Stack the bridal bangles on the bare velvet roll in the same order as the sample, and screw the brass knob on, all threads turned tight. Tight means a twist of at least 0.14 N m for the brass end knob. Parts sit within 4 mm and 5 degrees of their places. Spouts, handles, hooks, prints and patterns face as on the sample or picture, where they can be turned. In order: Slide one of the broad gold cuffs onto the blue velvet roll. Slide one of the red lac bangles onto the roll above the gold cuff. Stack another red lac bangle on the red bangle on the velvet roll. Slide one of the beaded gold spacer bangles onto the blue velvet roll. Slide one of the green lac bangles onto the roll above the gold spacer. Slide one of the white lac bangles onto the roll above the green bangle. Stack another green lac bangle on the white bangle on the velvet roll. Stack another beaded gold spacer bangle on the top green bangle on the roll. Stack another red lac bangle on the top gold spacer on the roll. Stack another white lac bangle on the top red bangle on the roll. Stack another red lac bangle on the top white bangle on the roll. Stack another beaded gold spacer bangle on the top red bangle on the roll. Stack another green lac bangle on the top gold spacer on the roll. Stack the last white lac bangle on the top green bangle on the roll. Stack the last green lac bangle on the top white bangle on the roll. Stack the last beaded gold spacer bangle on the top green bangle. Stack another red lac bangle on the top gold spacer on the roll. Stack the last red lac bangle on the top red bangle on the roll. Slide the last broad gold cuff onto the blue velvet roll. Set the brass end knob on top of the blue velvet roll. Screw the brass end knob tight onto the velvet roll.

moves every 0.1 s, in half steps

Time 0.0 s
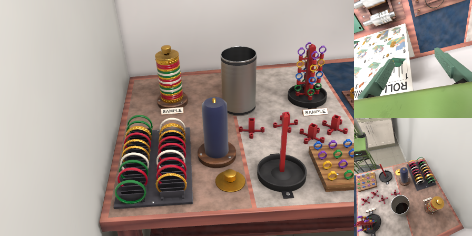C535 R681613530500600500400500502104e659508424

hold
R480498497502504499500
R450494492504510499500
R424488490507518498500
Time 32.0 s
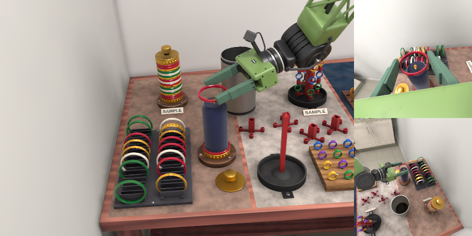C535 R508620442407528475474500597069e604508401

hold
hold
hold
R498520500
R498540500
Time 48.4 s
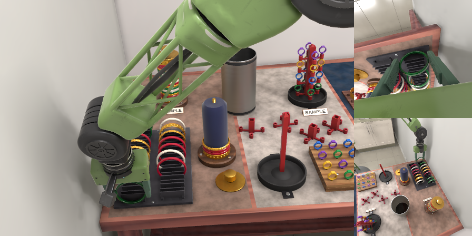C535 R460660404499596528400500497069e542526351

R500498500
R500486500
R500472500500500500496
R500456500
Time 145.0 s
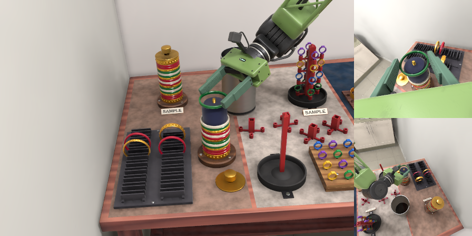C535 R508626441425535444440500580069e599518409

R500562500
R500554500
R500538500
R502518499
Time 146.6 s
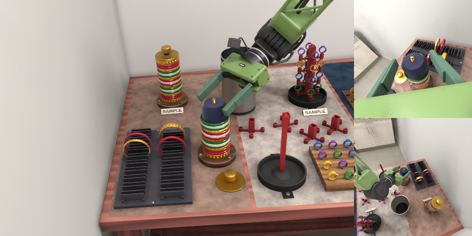C535 R509628441427537443439499579080e598520410

R484450498526486488500
R471456499531484485500
R458464496533482483500
R449474498533484483500
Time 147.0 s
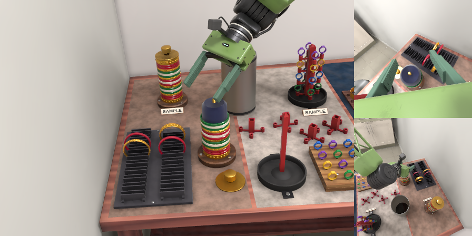C535 R501618440440559446427489568080e596512400

R444488501531484485500
R443492498531484485500
R441500498533484483500
R441504498533484483500
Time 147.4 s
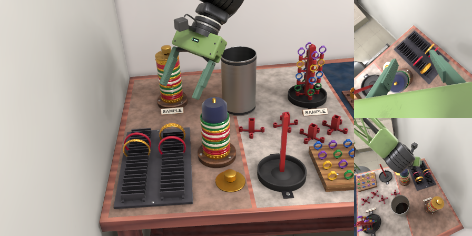C535 R489617439455578456418483555080e587512393

R442510500531484485500
R442516500531484485500
R445520499532484485500
R445524499532484485500
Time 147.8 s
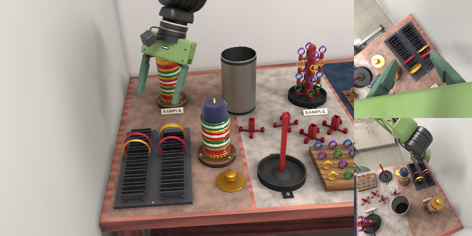C535 R476620440469591471410482539080e575516387

R449530500533484483500
R451534500533484483500
R454536501532484485500
R458544502532484485500
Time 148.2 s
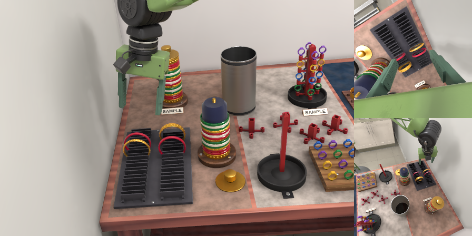C535 R466628440483598492404486524080e563522381

R465550502533484483500
R471552501533484483500
R479556501531482485500
R487558501531484485500
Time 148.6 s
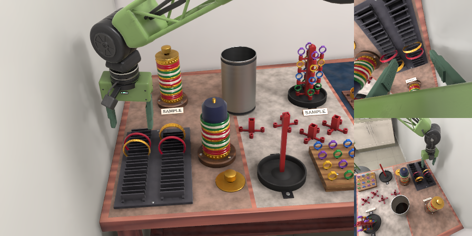C535 R460640440495599514401494508080e553529375

R493558502528486486500
R498558501524488487500
R501558502514494493500
R502560500
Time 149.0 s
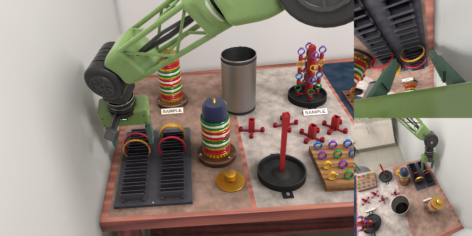C535 R459651441500596527400500501080e546535371

R502556500
R500542498
R500522498
R500508500
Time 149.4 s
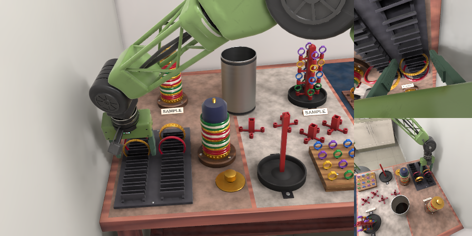C535 R459660440500596527400500501080e544539372

hold
hold
R500500500500500500486
hold
hold
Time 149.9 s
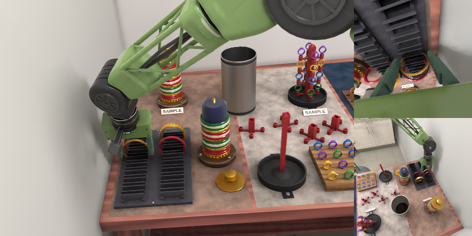C535 R459660441500596527400500501069e544539373

hold
R500498500
R500486500500500500496
R500472500
R500456500
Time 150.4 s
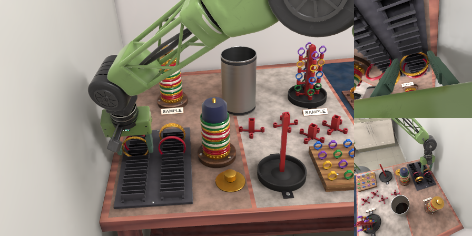C535 R459657441500596527400500501069e545537372

R500446500
R500440498488506505500
R499440498476512513500
R500444500469514515500
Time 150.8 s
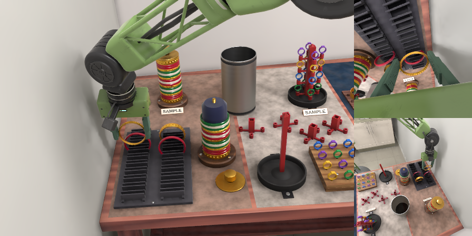C535 R459645440497598519400496506069e549532373

R502442499467514517500
R509442498467516517500
R515444499467516517500
R521450497465516516500
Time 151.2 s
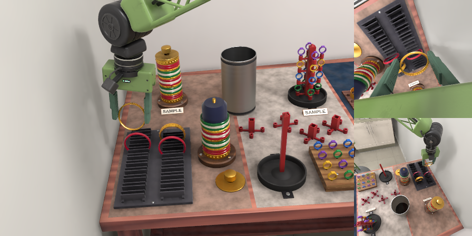C535 R461632440486599497403487519069e557527379

R531452499465516516500
R539456499467516517500
R543462500467516517500
R547470501467516517500
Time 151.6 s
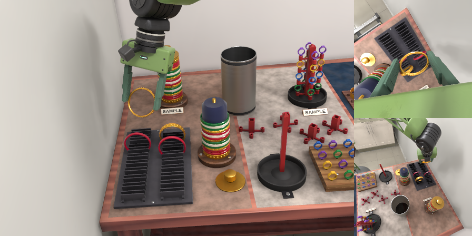C535 R469623439472593475408482535069e568521385

R551476500467516517500
R554480499467516517500
R553484501467516517500
R555490503467514517500
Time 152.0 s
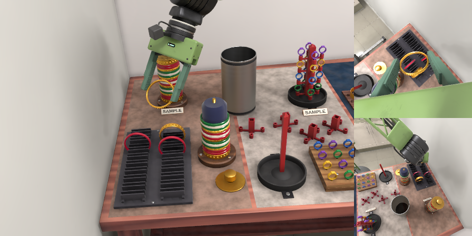C535 R478618439459582460415481549069e579516391

R557494502467514517500
R555496501468516515500
R555498501468516515500
R555504503467514517500
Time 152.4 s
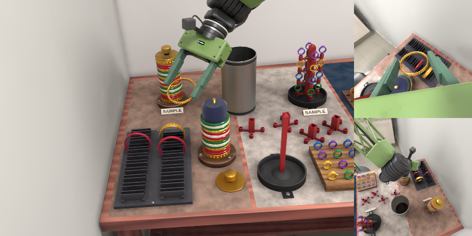C535 R492617440442562447425485564069e589514398

R557506504467514517500
R555508503467514517500
R553510503468516515500
R545512503469514515500
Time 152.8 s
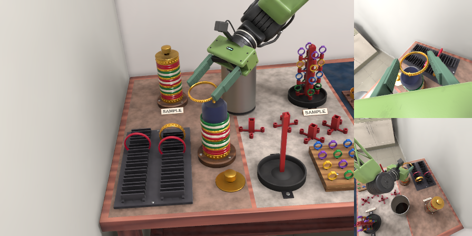C535 R504619441429540442435494575069e597516406

R534510502472512514500
R516508502484508508500
hold
R500498498500500500500
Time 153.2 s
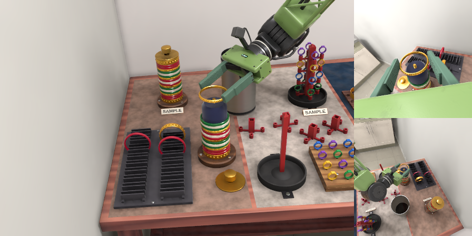C535 R509620441423528442440500580069e600519410

hold
hold
R498498500
R498498500
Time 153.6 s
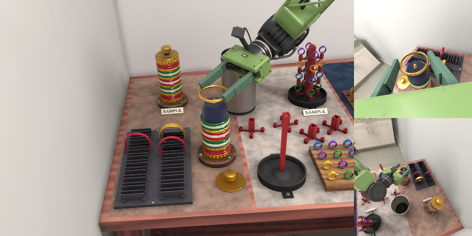C535 R509620441423528442440500580069e600519410

R499498498
hold
R498500500
hold
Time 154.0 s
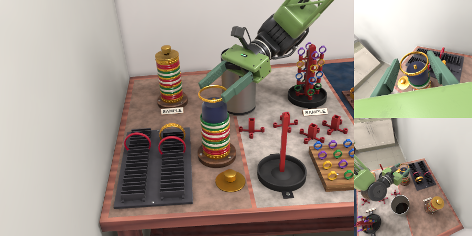C535 R509620441423528442440500580069e600519410

hold
R502516500
R504534501
R501550502
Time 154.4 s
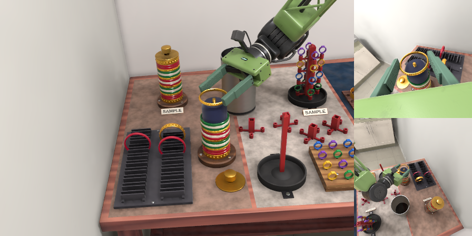C535 R509623441423528442440500580069e599521411

R500556500
R500550500
R500534500
R500516500
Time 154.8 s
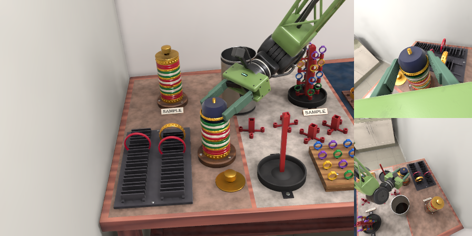C535 R509634441423528442440500580069e597527415

hold
hold
hold
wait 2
R502502500
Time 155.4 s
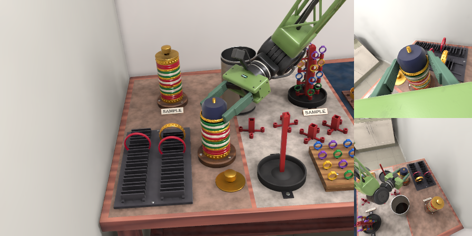C535 R509634441423528442440500580069e596527415

hold
hold
hold
R500500500500500500510
hold
